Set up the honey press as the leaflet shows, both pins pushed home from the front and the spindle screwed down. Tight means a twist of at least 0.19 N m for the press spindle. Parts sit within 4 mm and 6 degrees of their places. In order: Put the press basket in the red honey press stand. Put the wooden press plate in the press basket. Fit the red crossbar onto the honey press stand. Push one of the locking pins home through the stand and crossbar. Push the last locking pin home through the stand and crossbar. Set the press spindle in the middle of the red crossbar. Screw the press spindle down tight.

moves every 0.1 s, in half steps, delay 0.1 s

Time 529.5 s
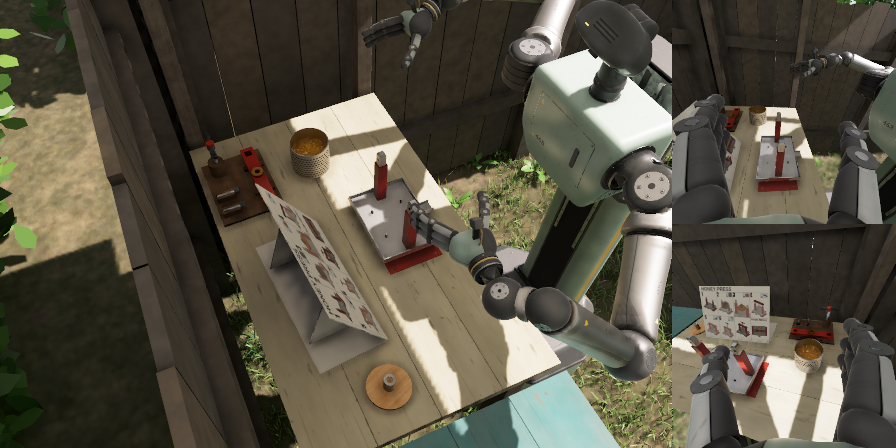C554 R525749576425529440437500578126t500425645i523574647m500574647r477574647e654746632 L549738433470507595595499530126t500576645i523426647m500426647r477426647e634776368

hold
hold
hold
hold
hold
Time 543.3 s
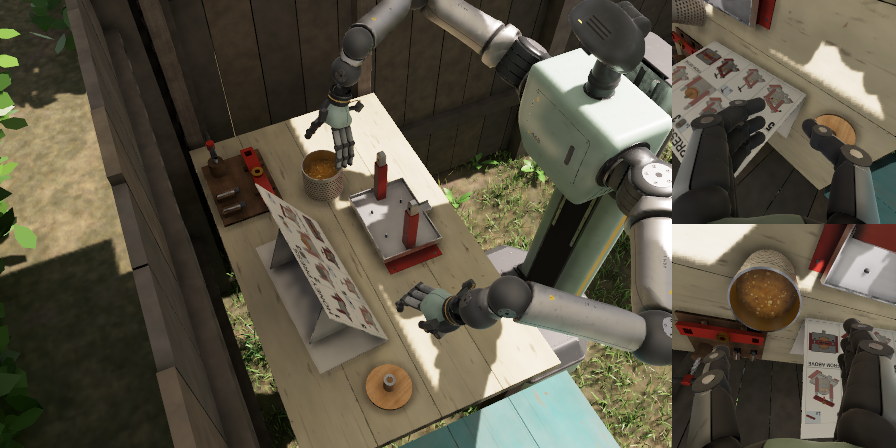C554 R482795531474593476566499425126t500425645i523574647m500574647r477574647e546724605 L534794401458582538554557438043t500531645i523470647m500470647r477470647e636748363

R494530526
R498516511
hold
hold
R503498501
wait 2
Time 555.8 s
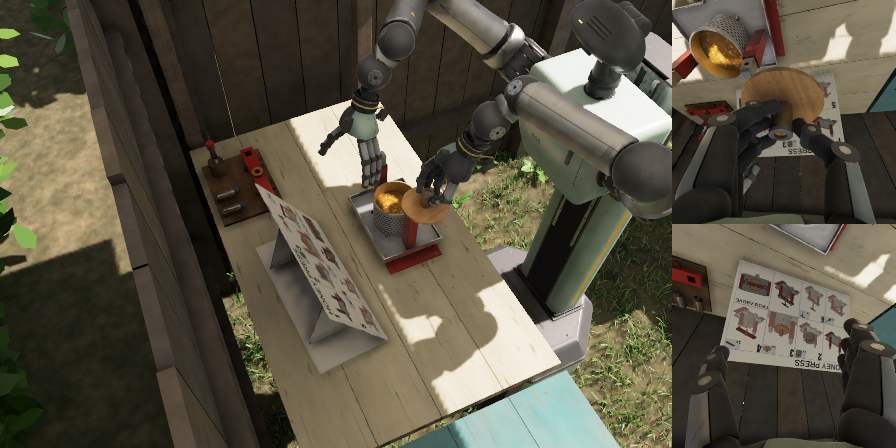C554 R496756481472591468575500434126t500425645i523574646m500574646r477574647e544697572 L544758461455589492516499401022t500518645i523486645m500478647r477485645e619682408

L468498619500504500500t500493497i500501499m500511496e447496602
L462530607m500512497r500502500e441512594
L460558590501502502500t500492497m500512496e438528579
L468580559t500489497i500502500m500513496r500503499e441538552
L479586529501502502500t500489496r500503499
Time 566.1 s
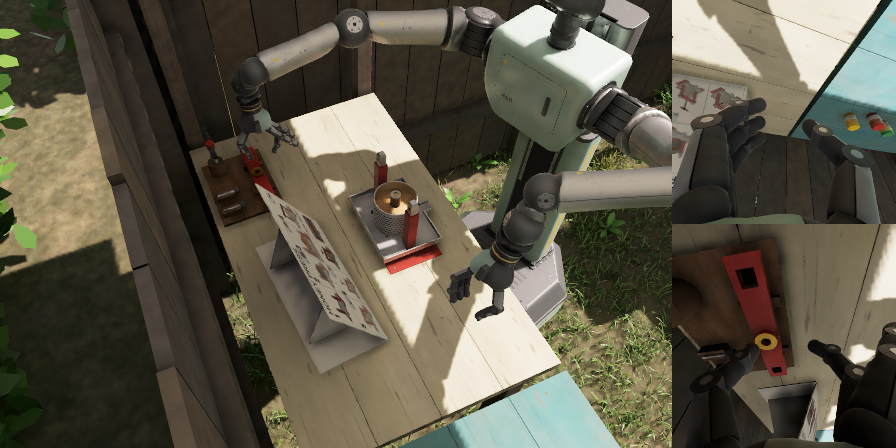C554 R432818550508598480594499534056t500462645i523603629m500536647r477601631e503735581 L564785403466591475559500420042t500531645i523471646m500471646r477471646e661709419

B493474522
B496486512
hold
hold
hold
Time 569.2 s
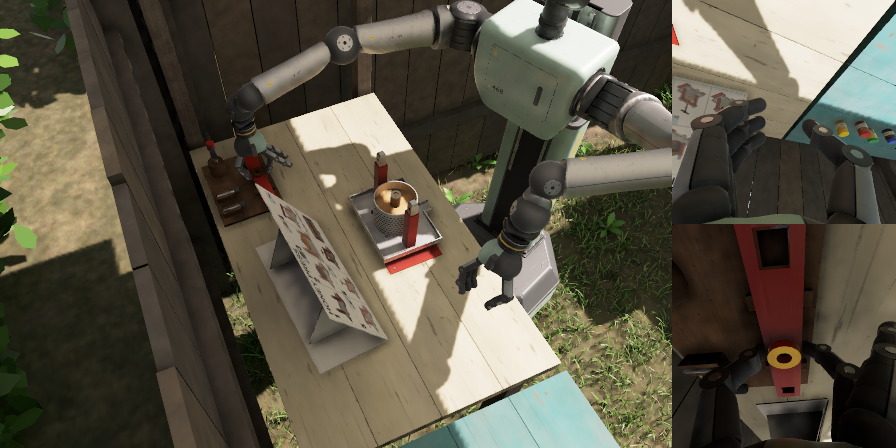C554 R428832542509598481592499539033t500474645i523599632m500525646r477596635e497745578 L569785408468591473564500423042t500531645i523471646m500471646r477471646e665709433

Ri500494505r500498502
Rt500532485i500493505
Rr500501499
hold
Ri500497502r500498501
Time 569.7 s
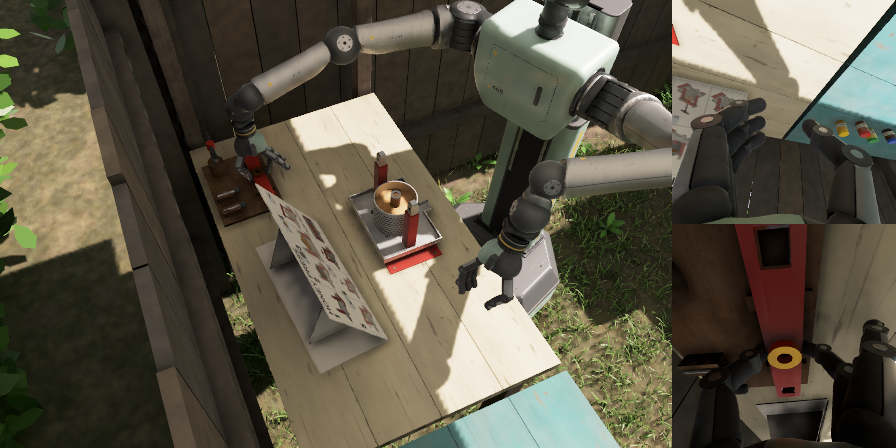C554 R428833542509598481592499539033t500474644i523590639m500525646r477590640e497746578 L569785408468591473564500423042t500531645i523471646m500471646r477471646e665709433

Ri500496502r500496502
R506494501i500497502r500495503
hold
Ri500498501r500496502
Ri500499500
hold
R504484502i500498501r500498501
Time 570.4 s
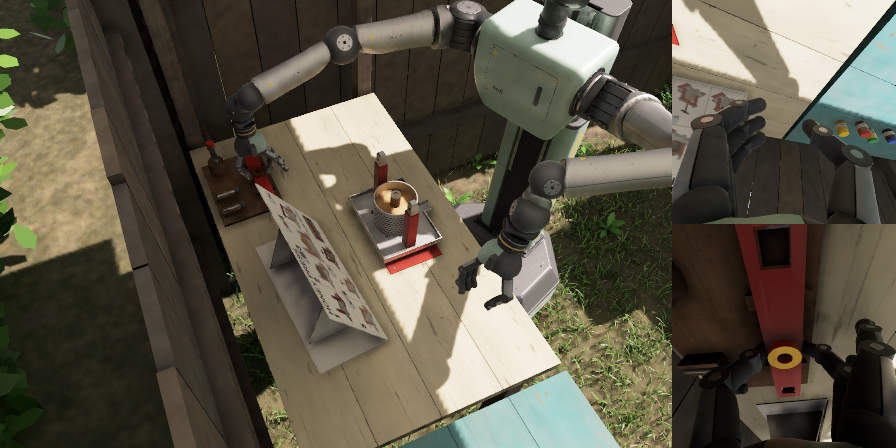C554 R428832542509598481592499539033t500474644i523584643m500525646r477582643e497745578 L569785408468591473564500423042t500531645i523471646m500471646r477471646e665709433

R504466502i500496502r500497501
R515440497
R535414488
R558400475i500498501r500499501
R578400466
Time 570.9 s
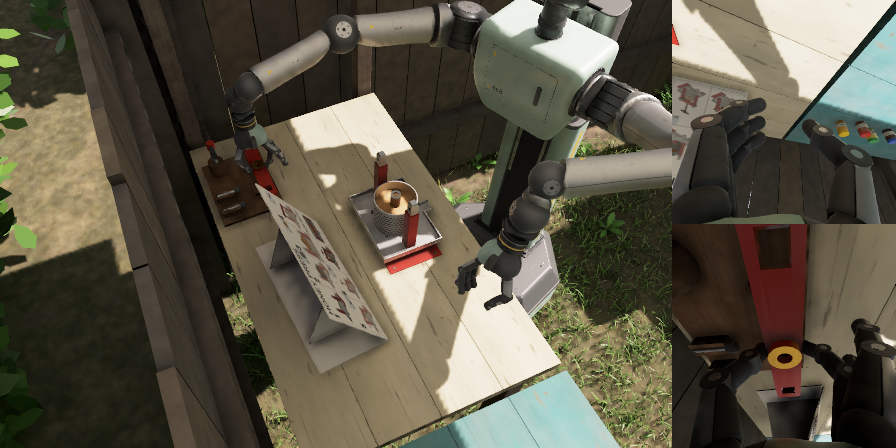C554 R431821540509598481592500539033t500474644i523581644m500525646r477579645e496736582 L569785408468591473564500423042t500531645i523471646m500471646r477471646e666709433

R589406460500500500500
R593412455
R596418453500500500500i500499500r500501499e515448526
R599422454e520442515
R601426457e522446507
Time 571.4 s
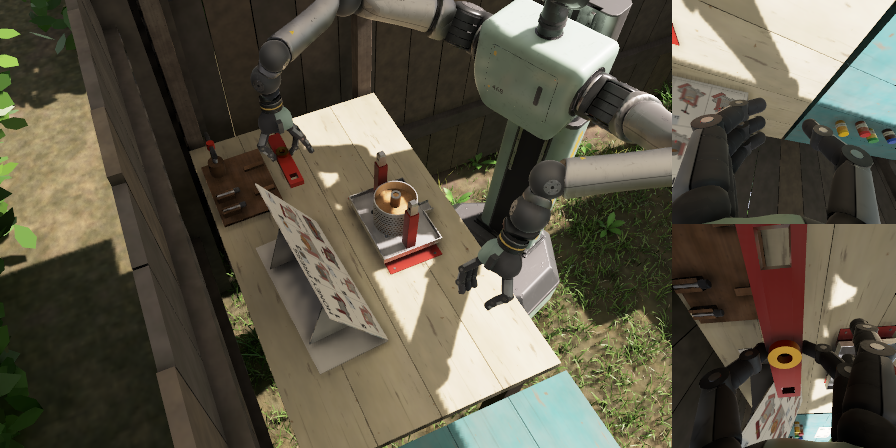C554 R454797529507598481592501539033t500474644i523579645m500525646r477578645e499720598 L569785408468591473564500423042t500531645i523471646m500471646r477471646e665709433

R605428455499502498500i500499500r500499500e522448500
R606430453e524448493
R607432455e523454487
R607440458e526452482
R609446457e526456477
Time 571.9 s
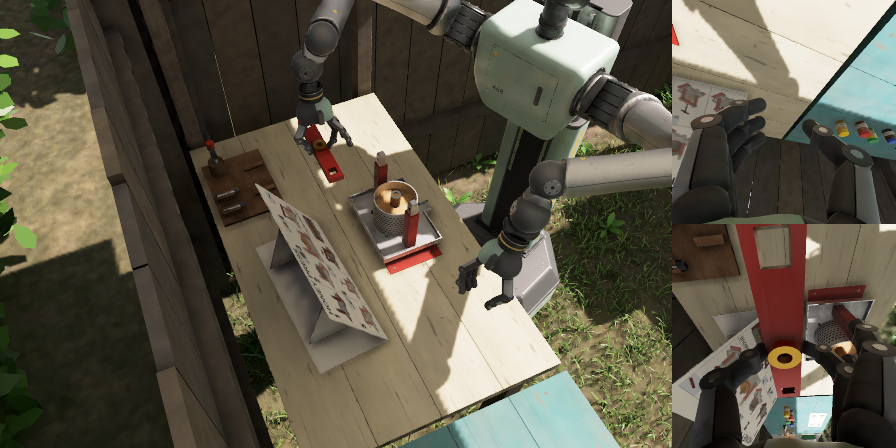C554 R482778516507598480593501538033t500474644i523578645m500525646r477578645e505706600 L569785408468591473564500423042t500531645i523471646m500471646r477471646e665709433

R599456461500500500500e521468474
R582472468e512482475
R565490475e505494475
R555506477e500500476
R542520483e498506480
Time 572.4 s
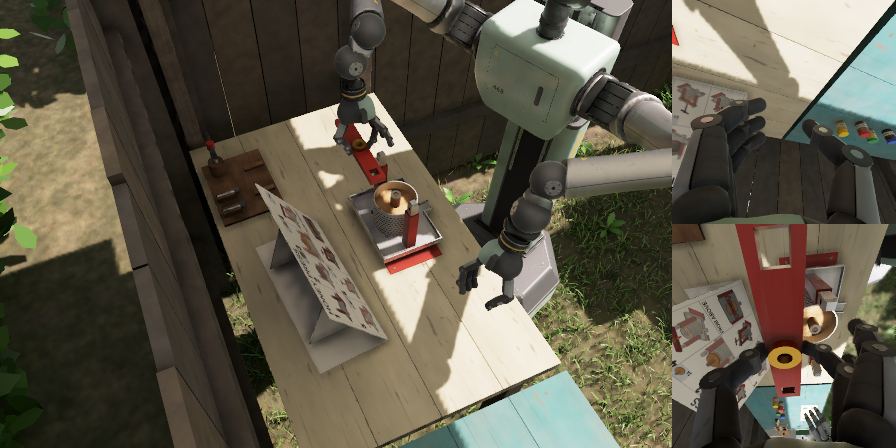C554 R506770506507598481593501538033t500474644i523578645m500525646r477578645e510698595 L569785408467591473564500423042t500531645i523471646m500471646r477471646e665709433

R528526491
R515522497
R507508500
R503500501
hold
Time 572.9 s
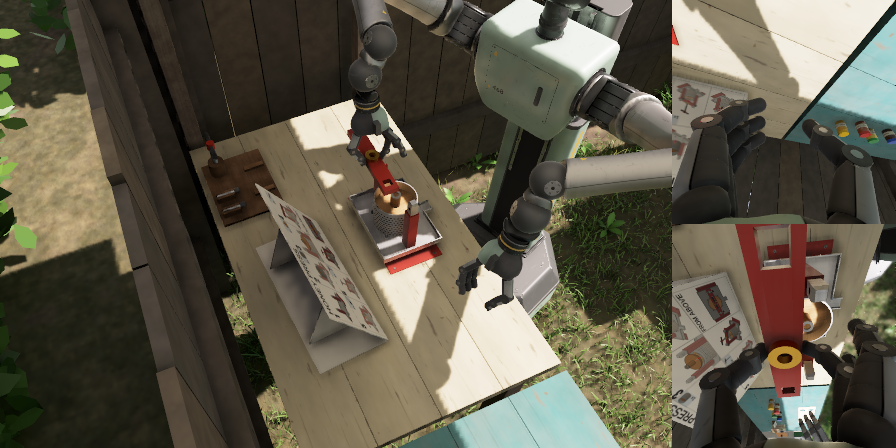C554 R513776503507598481593500538033t500474644i523578645m500525646r477578645e509700592 L569785408468591473564500423042t500531645i523471646m500471646r477471646e665709433

hold
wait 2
R501496504
R498496504
hold
R499498503
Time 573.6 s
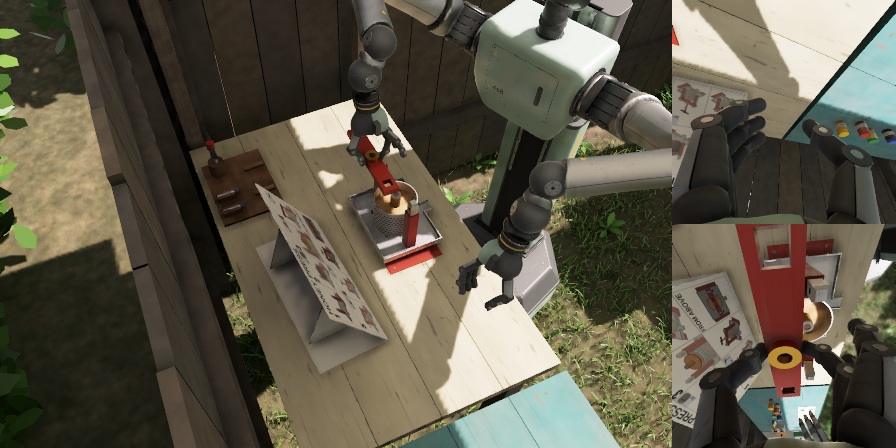C554 R513776503507598481593500538033t500474644i523578645m500525646r477578645e509700592 L569785408468591473564500423042t500531645i523471646m500471646r477471646e665709433

hold
hold
R515496497
R529496492
R541498486502500499500
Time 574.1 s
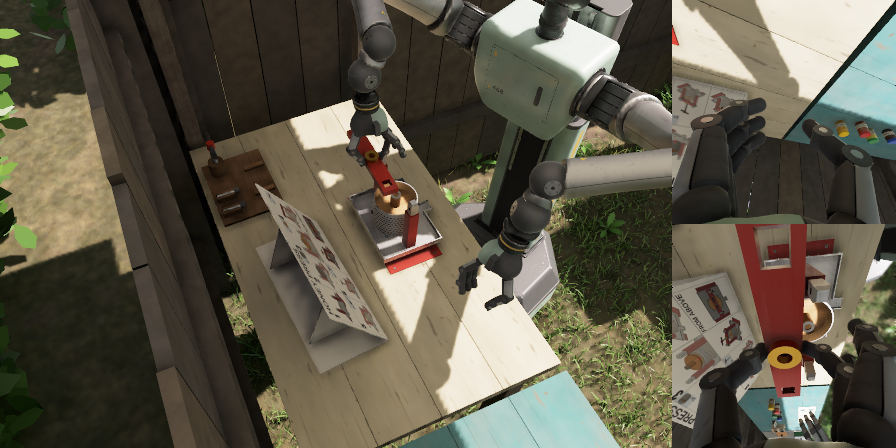C554 R514776502508598481593500538033t500474644i523578645m500525646r477578645e509700592 L569785408468591473564500423042t500531645i523471646m500471646r477471646e665709433

R546500483
R546504483501500497500
R545508484501498497500
R536516489501498497500
R527524493e500506478
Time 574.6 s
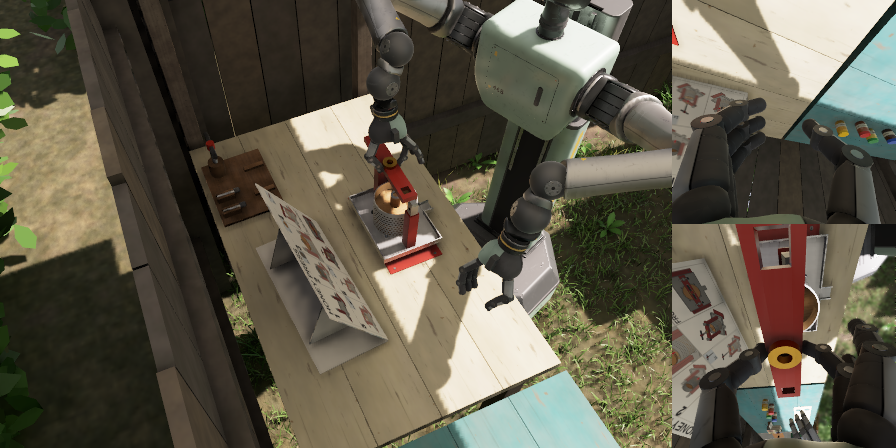C554 R525778497509598482592499538033t500474644i523578645m500525646r477578645e510700585 L569785407468591473564500423042t500531645i523471646m500471646r477471646e665709433

R513526498e497508485
R506522501e495512489
R502520503e494512492
R501520504e495510493
R499524503
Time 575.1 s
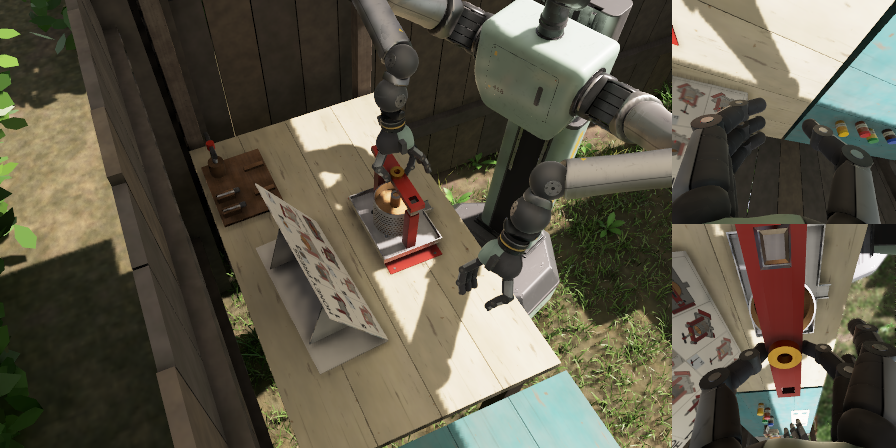C554 R529785496510598482592498538033t500474644i523578645m500525646r477578645e508703582 L569785407468591473564500423042t500531645i523471646m500471646r477471646e665709433

R499530503
R501530504
R499524503
R501512502
R501500502500500500500
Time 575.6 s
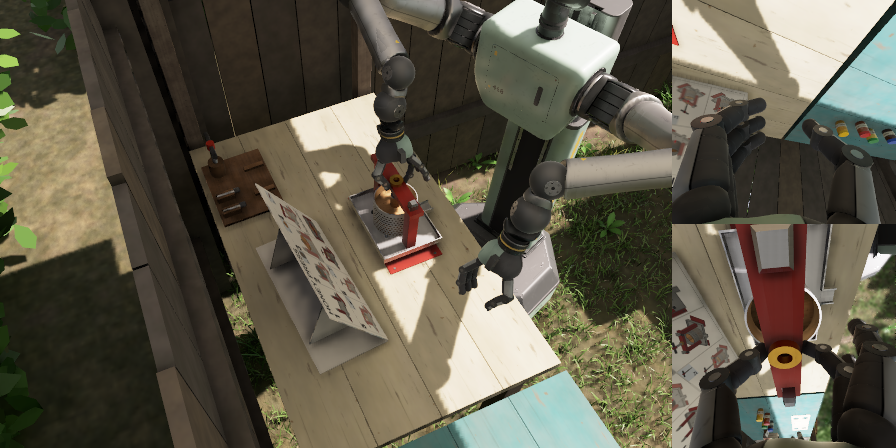C554 R529793496510598482592498538033t500474644i523578645m500525646r477578645e506707581 L569785408468591473564500423042t500531645i523471646m500471646r477471646e665709433

hold
hold
R502502503t500517494m500472489
Rt500499500m500499500
Rm500500501
Rm500501500
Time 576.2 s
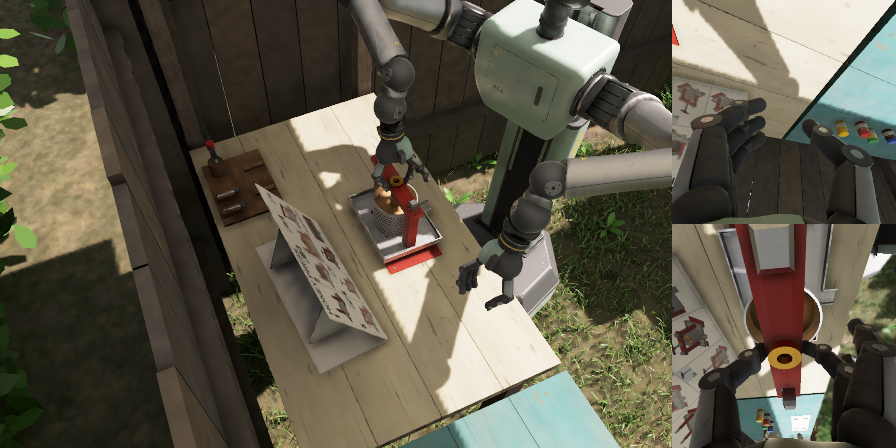C554 R529794496510598482592498538034t500473644i523578645m500525646r477578645e506707581 L569785408467591473564500423042t500531645i523471646m500471646r477471646e665709433

Rt500501500
Rt500499500m500500499
Rt500496500i500502499m500504500r500502499
R501496502t500491500i500512494m500509500r500512494
R501482502t500490500i500517491m500508500r500517491
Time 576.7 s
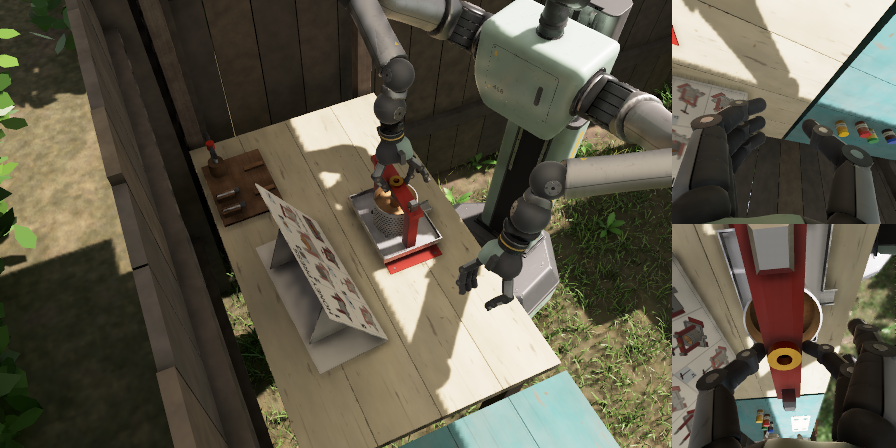C554 R529794496510598482592497538042t500470644i523579644m500529646r477579644e506707581 L569785408468591473564500423042t500531645i523471646m500471646r477471646e665709433

R499464503t500494500i500514492m500504500r500516490
R489450505t500498500i500512491r500512492
R474440508500504500500i500509493r500508493
R441444514498510501500i500507494r500506495e509478528
R411456522498514501500t500501500m500498500
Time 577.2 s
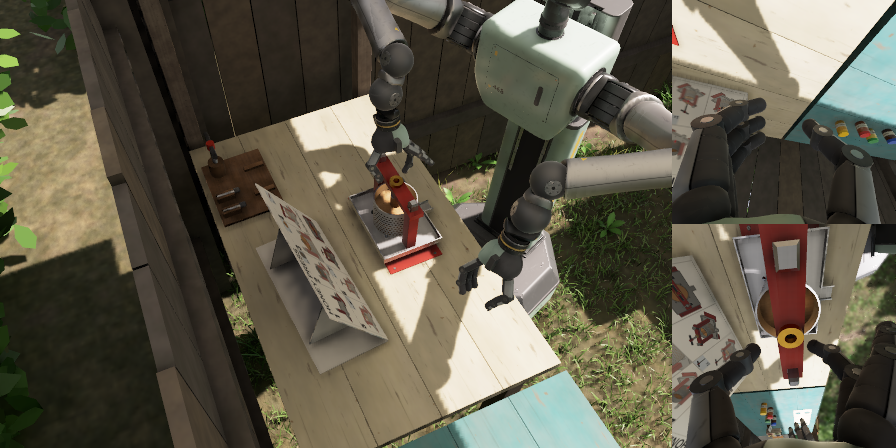C554 R525782497510598482593498537054t500463644i523600631m500535646r477599632e508703584 L569785408467591473564500423042t500531645i523471646m500471646r477471646e665709433

R393468528497522502500t500505500m500495500r500502498
R386480532495528503500t500508500m500492500r500501499
R386488535493532505500t500511500m500490500
R386494535493536505500t500504500m500493499r500500501e491512533
R388498536493540505500t500515496i500501499m500478493r500496504e492512527
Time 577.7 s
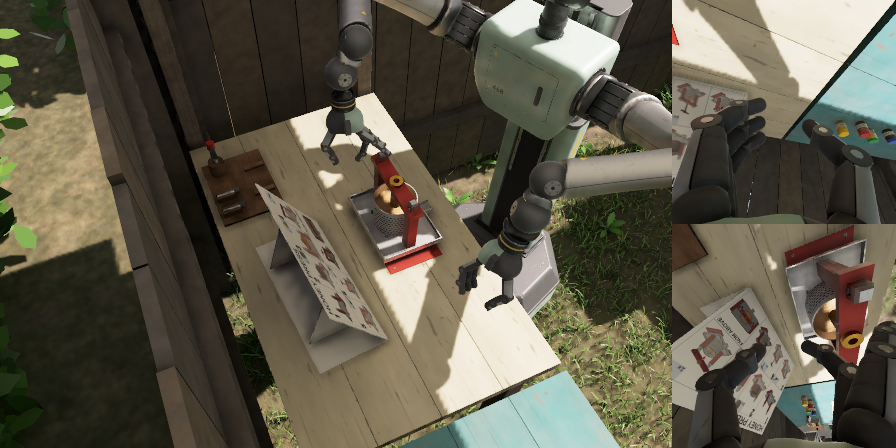C554 R494776505503597476599501513037t500471645i523599632m500526646r477603629e507703595 L569785408468591473564500423042t500531645i523471646m500471646r477471646e665709433

R387502537492544506500t500501500i500503497m500499500r500499500e490518524
R390510537492546506500t500501500m500500501e489524522
R390516537490550507500t500498502m500508503r500503497e488524518
R390520534490554507500r500502498
R393526535490554507500
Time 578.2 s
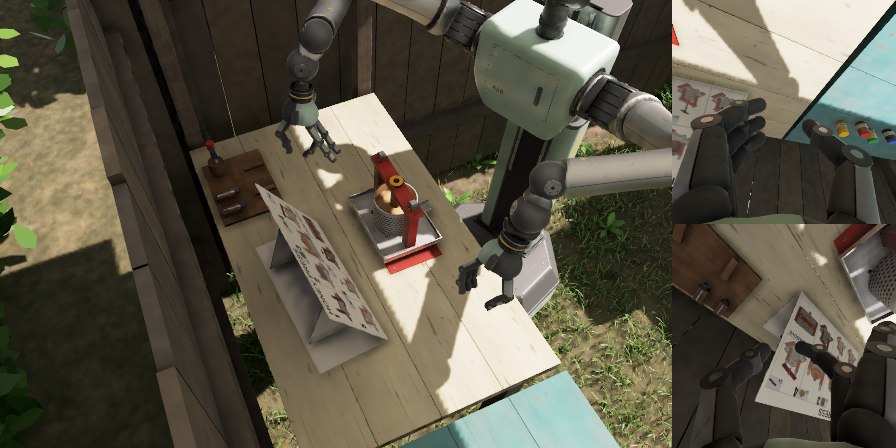C554 R462779514486595471595504469028t500475644i523599633m500521646r477599633e504708603 L569785408468591473564500423042t500531645i523471646m500471646r477471646e665709433

R395536534490556507500
R401546529490556507500
R407562523490554507500r500502498
R417574513490552507500
R435592501490548507500e482548456
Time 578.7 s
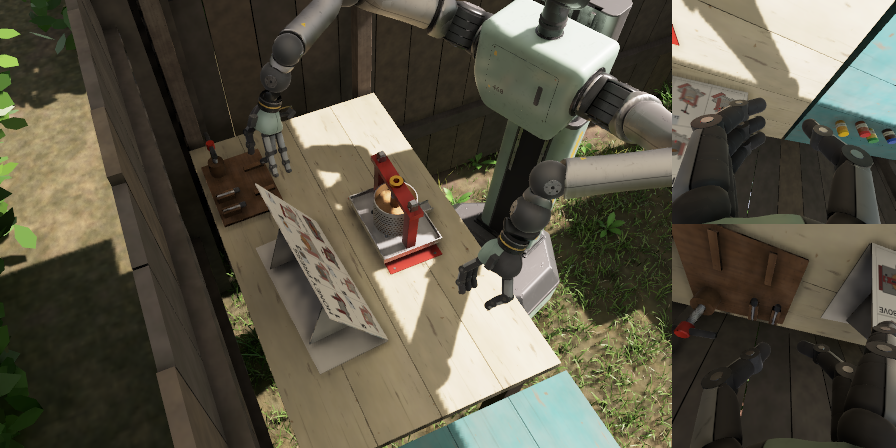C554 R434792522468591475566503425030t500475645i523599633m500523646r477597634e500718602 L569785408468591473564500423042t500531645i523471646m500471646r477471646e665709433

R455602487492544506500e485554450
R479602476495532506500e488556447
R498594470496522505500e490562454
R508568473497512502500e493552466
R509540482
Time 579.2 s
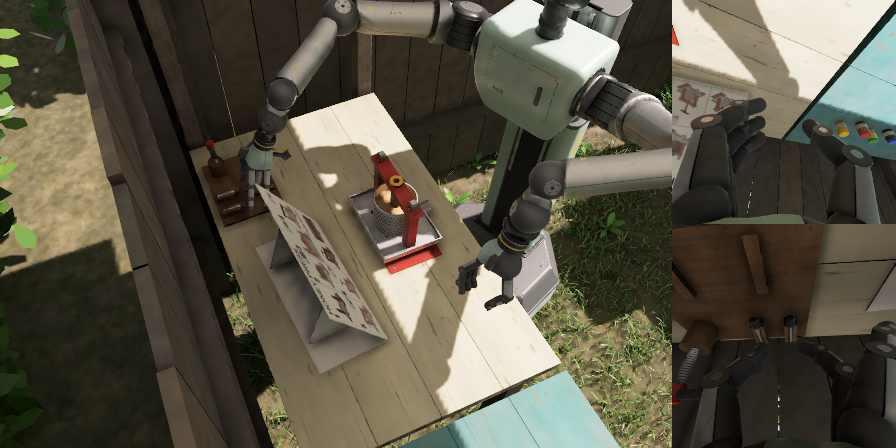C554 R425819518457589482539501408030t500475645i523599633m500523646r477596635e496732591 L569785408468591473564500423042t500531645i523471646m500471646r477471646e665709433

R508518490
R507506495
hold
hold
hold
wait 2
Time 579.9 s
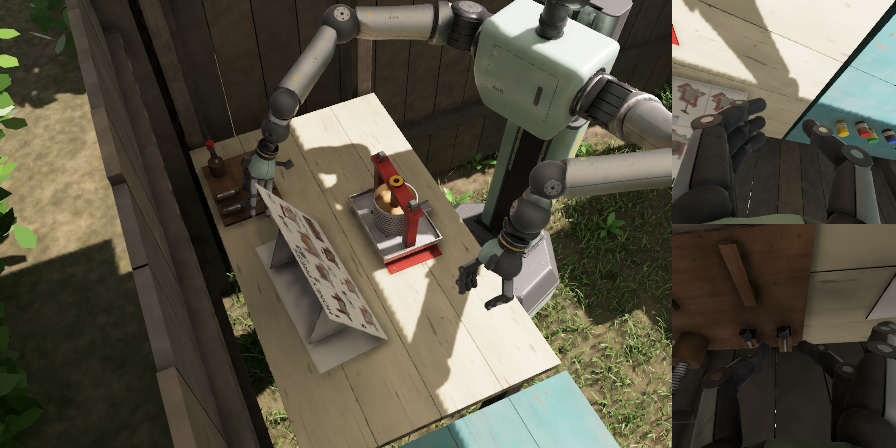C554 R425823516457588482539500408030t500475645i523599633m500523646r477596635e496736589 L569785408468591473564500423042t500531645i523471646m500471646r477471646e665709433

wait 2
R496514498
R489530495
R488536494
R489530495t500502500m500499500r500507494
R491522497t500505500m500496500
R492516498t500505500
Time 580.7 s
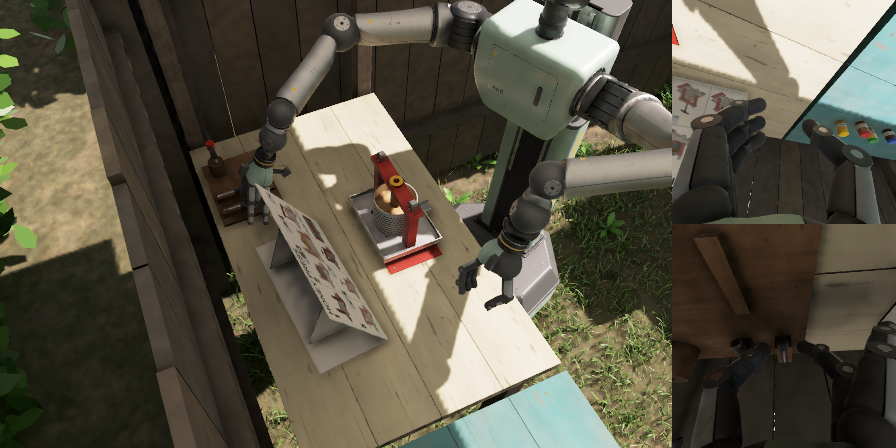C554 R423830514457588482539500408029t500476645i523599633m500523646r477597634e496741585 L569785408468591473564500423042t500531645i523471646m500471646r477471646e665709433

R496508498t500505500m500496500
R500504500t500505500m500496500
Rt500505500m500496500
R501498502t500505500m500496500
Rt500505500m500496500
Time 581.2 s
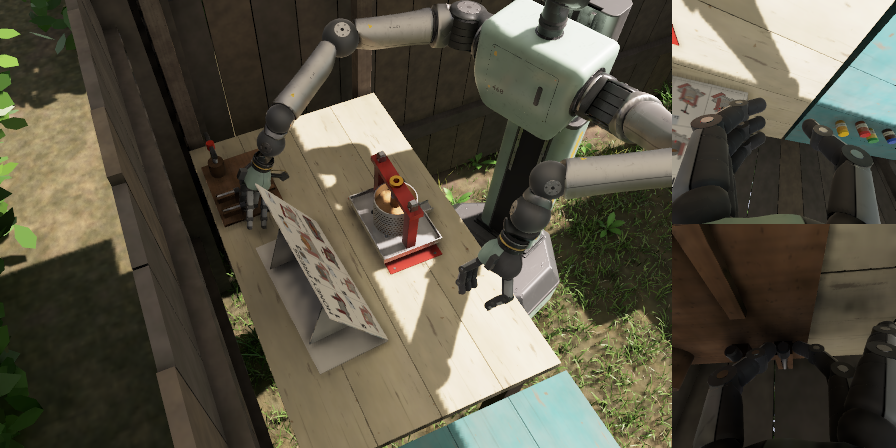C554 R421833514457588482539500408017t500482645i523599633m500517646r477601631e496743583 L569785408468591473564500423042t500531645i523471646m500471646r477471646e665709433

Rt500500499m500496500
Rt500502499m500499500
Rt500514494i500502498m500482492r500500499
Rt500526487i500499500m500466479r500497502
Rt500533480i500497503m500457468r500494504
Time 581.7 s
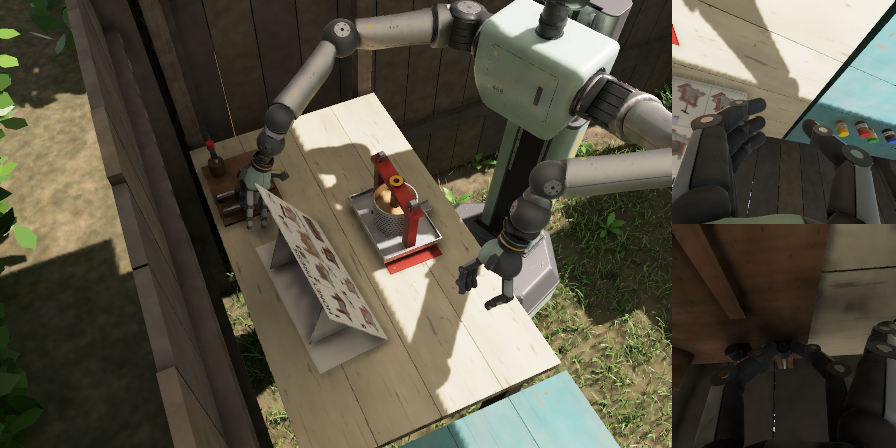C554 R421833514457588482539500408011t500484645i523598633m500513646r477600631e496743583 L569785408468591473564500423042t500531645i523471646m500471646r477471646e665709433

Ri500496503r500495504
Ri500496503r500496503
Ri500496503
Rt500531482i500495503m500457469r500499501
R504494499
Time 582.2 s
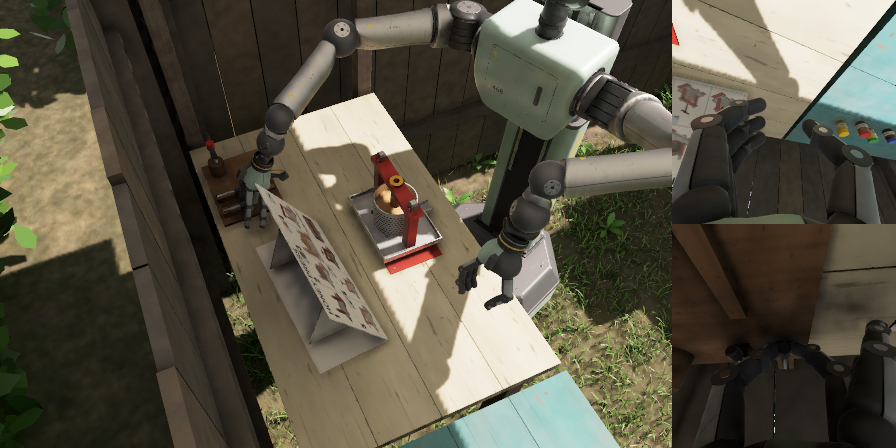C554 R421833514457588482539500408008t500486644i523592638m500513645r477590639e496743583 L569785408468591473564500423042t500531645i523471646m500471646r477471646e665709433

R504478499
R503456501i500496502r500499500
R502430503i500495503
R505406504i500495503r500498501
R506388505i500496502r500495503e509442506
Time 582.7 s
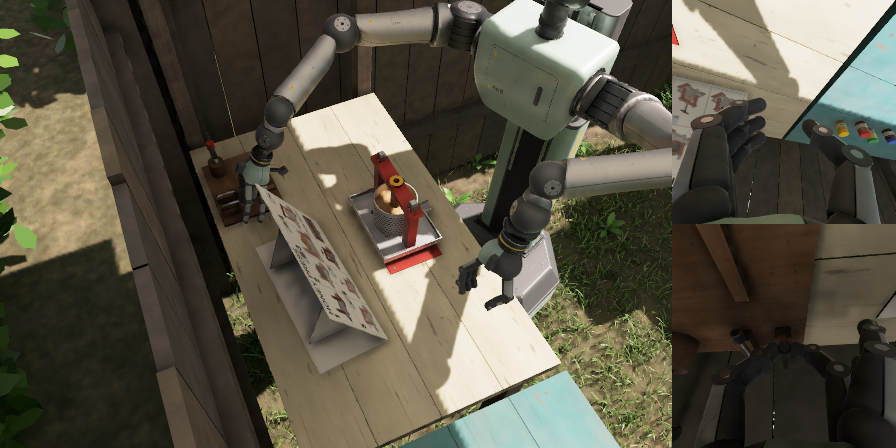C554 R421824513457588482539500408008t500487644i523585642m500513645r477588640e496739584 L569785408468591473564500423042t500531645i523471646m500471646r477471646e666709433

R510378508497500499500e510436510
R517376510
R524378510i500498501r500498501
R535382512499500498500
R551388514
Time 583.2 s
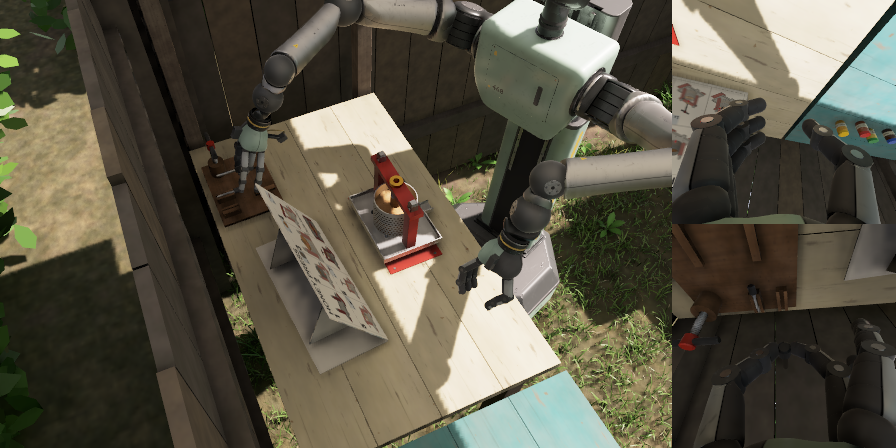C554 R425792515457588480539498408008t500487644i523581644m500513645r477583643e498722590 L569785408468591473564500423042t500531645i523471646m500471646r477471646e665709433

R571402514497500499500r500499500e519446535
R588418512497502499500e524442535
R604440511498502497500i500499500r500498501e528446537
R617460504498500497500r500497501e529448536
R622480501498500497500e527456528
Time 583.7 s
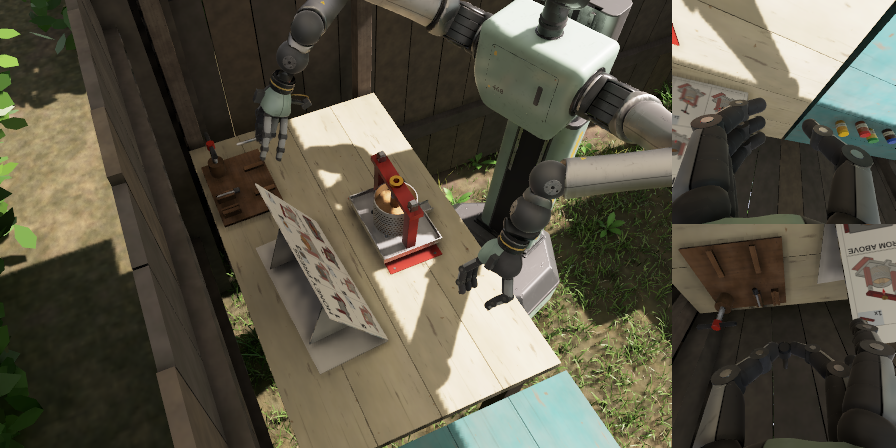C554 R445767518458588478539495408008t500487644i523579645m500513645r477581644e504708602 L569785408468591473564500423042t500531645i523471646m500471646r477471646e665709433

R623492495496500498500i500499500r500497501e524462517
R624500490496500498500e525466507
R623506488498500497500e518472495
R623512485497500495500e519472485
R623514481495502496500e527462476
